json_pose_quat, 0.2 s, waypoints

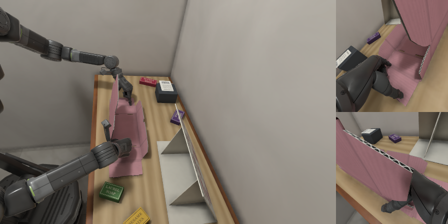R 481 63 42, -42 58 -70, 89 43 -18, 60, tips 14 -8 123, 11 91 126, 6 44 75, -10 40 66, -22 39 60. L 458 384 27, -7 -15 -99, -93 38 0, 62, tips 17 6 125, 15 -99 126, 6 -44 74, -10 -41 66, -21 -39 60. Base. Camera 576 -462 716, 14 75 -65, 98 -2 19
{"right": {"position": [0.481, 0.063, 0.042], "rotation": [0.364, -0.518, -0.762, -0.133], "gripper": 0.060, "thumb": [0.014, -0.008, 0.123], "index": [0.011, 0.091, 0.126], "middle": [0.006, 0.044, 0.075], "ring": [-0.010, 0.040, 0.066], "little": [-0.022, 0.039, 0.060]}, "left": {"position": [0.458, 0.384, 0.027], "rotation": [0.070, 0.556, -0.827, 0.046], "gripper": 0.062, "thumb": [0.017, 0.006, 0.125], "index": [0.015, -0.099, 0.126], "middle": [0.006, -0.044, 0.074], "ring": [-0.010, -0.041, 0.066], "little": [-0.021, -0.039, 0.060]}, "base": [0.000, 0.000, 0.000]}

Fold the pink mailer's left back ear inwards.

{"right": {"position": [0.483, 0.066, 0.040], "rotation": [0.366, -0.520, -0.761, -0.126], "gripper": 0.065, "thumb": [0.015, -0.008, 0.123], "index": [0.012, 0.103, 0.124], "little": [-0.021, 0.039, 0.059]}, "left": {"position": [0.455, 0.383, 0.013], "rotation": [0.073, 0.552, -0.829, 0.050], "gripper": 0.047, "thumb": [0.017, -0.004, 0.126], "index": [0.014, -0.100, 0.126]}}
